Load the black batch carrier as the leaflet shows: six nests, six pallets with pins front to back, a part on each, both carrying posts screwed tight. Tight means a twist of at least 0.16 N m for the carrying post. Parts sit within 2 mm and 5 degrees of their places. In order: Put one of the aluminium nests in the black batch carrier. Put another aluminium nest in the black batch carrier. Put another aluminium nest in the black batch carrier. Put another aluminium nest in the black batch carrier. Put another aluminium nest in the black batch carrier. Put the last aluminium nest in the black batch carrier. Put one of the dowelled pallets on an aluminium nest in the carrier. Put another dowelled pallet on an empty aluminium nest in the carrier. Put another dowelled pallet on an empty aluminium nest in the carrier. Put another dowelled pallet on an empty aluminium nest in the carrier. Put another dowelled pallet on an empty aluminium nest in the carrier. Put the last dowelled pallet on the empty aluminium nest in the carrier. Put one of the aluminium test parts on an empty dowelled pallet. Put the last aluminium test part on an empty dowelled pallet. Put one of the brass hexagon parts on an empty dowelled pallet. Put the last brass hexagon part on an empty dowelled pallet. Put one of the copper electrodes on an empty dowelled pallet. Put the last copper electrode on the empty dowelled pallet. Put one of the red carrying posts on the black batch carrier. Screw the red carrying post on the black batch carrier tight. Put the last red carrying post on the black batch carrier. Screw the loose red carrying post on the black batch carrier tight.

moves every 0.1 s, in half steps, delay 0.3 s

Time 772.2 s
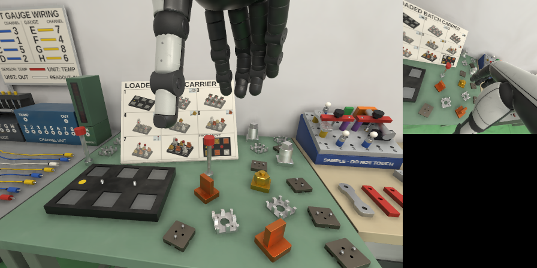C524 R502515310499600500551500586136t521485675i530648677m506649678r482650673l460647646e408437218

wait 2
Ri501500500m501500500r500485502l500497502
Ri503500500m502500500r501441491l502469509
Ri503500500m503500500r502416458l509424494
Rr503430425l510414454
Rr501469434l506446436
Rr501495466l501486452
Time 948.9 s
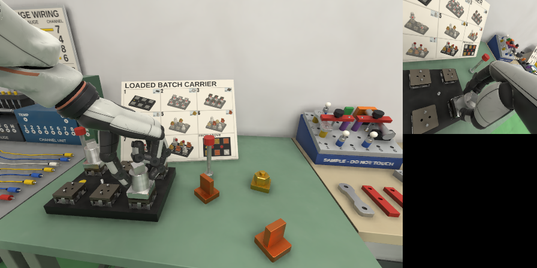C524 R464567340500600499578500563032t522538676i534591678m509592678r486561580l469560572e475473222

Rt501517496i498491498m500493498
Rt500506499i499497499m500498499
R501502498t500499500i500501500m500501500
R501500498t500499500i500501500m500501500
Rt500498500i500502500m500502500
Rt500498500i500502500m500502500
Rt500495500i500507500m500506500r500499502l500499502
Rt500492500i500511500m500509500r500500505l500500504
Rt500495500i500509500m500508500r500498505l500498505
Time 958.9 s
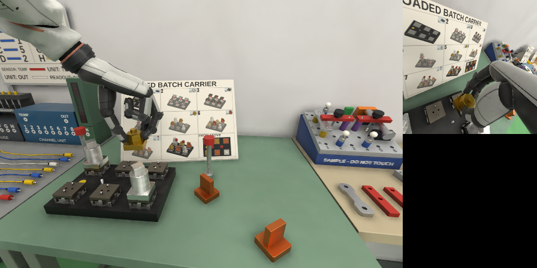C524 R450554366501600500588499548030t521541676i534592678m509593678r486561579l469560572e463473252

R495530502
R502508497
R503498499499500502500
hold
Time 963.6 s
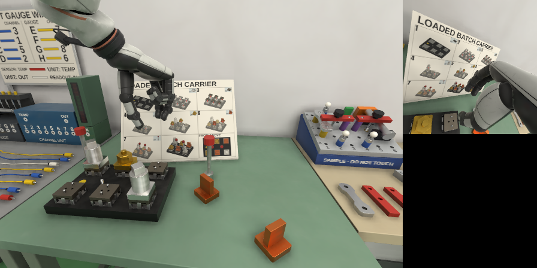C524 R466544375504600505557494582054t521529677i533604678m509604678r486557594l470555585e469472242

hold
hold
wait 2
R500500500
hold
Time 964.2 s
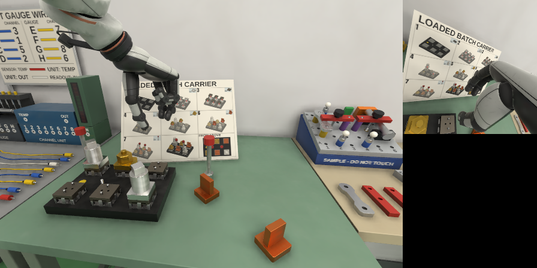C524 R468545375505600507555492583054t521529677i533604678m509604678r486557594l470555585e469472239

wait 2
R501490498
R501482503
R503476515
R506476526
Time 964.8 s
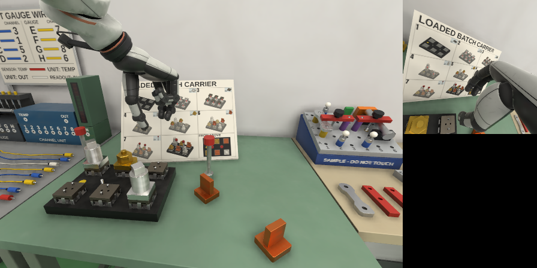C524 R467545375505600506555492583054t521529677i533604678m509604678r486557594l470555585e469472239

R506486526
R505494519
R503498511
hold
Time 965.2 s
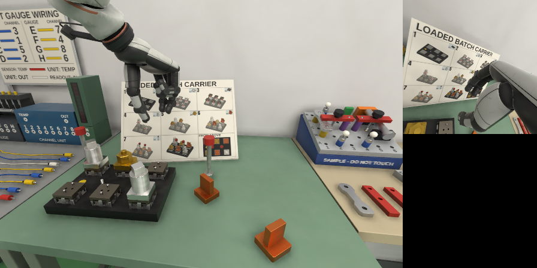C524 R468540380504600506555492583054t521529677i533604678m509604678r486557594l470555585e469472244

hold
hold
B500503500
B499511500
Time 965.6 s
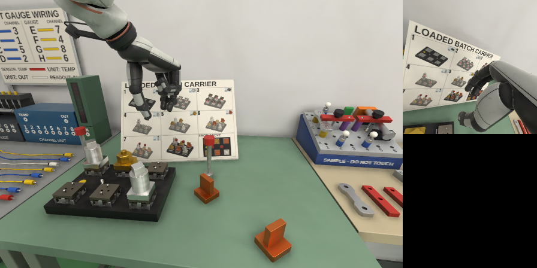C524 R468540382504600506555492583054t521529677i533604678m509604678r486557594l470555585e468472245

B498522500
B496533500
B495543500
B494551500
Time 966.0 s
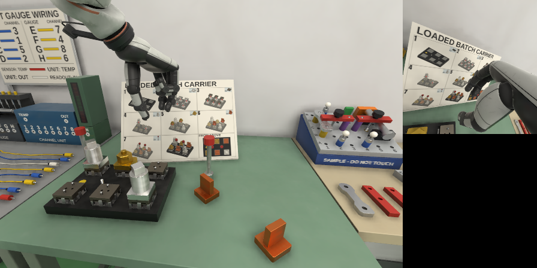C524 R466540382504600506555492583054t521529677i533604678m509604678r486557594l470555585e466472245

B494557499
B494561499
B493565500
B493563500
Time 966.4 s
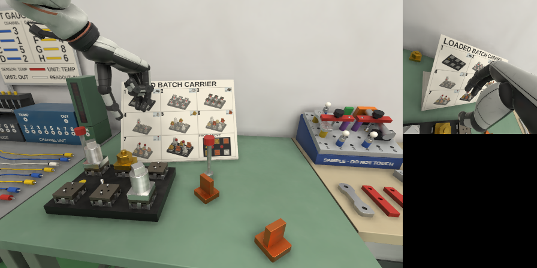C524 R445540382504600506555492583054t521529677i533604678m509604678r486557594l470555585e448472246

B493562500
B494558500
B495552500
B495543500
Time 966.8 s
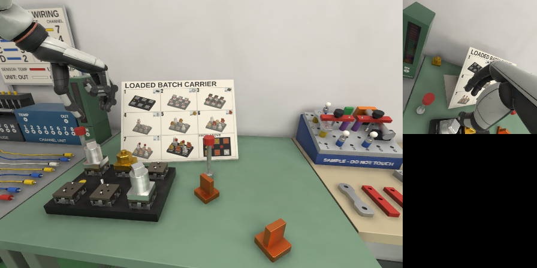C524 R417540384505600506555492583054t521529677i533604678m509604678r486557594l470555585e421472247

B496532500
B497522500
B499510500
hold
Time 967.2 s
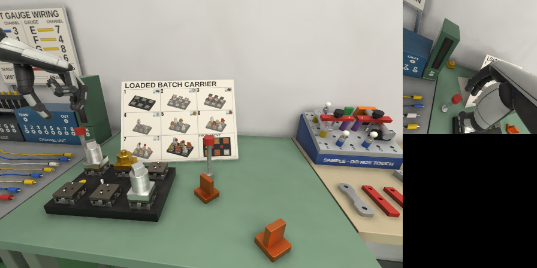C524 R394540384505600506555492583054t521529677i533604678m509604678r486557594l470555585e394472248

hold
hold
hold
R501498498t502501500i501502500
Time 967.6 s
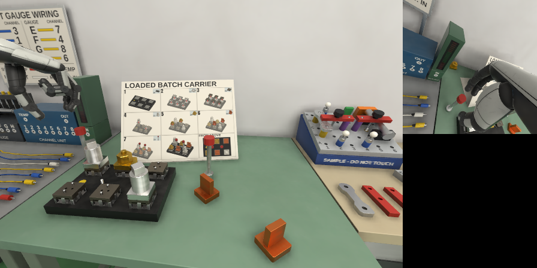C524 R392540384505600506555492583054t521529677i533604678m509604678r486557594l470555585e392472248

Rt530515499i501516501m500511503r500500503
Rt563544485i504558490m500543504r499504534l500499514
Rt571572462i504582472m499573494r493551573l493517548
Rt540587442i502567468m498590471r489626555l479572560
